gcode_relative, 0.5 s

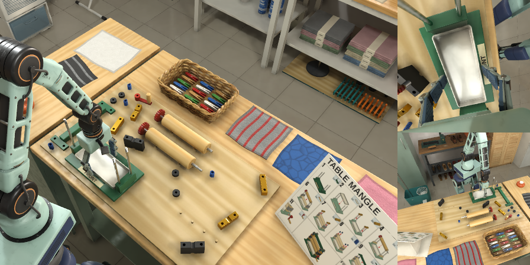R 353 -36 50, 0 0 -100, -95 31 0, 101. Base. Camera -270 -619 1253, 58 20 -79, 37 -93 3

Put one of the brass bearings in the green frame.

G91 G1 X-0.7 Y0.4 Z63.8 A0.0 B0.0 C0.0 S92.5
